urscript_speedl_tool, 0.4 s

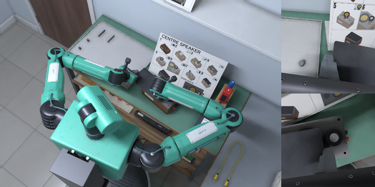R 147 1369 717, 25 94 22, 71 -2 -70, 0. L -14 1367 877, 51 64 57, 74 2 -68, 0. Base. Camera 1506, 1 88 47, 100 -1 0

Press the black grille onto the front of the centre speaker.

speedl(in_tool([0.045, 0.115, 0.029, -0.01, -0.01, -0.01]), a=5) # right
rq_move(255) # right
speedl(in_tool([0.019, 0.119, 0.046, 0.00, -0.02, -0.02]), a=5) # left
rq_move(255) # left
set_base([0.000, 0.000, 0.002])
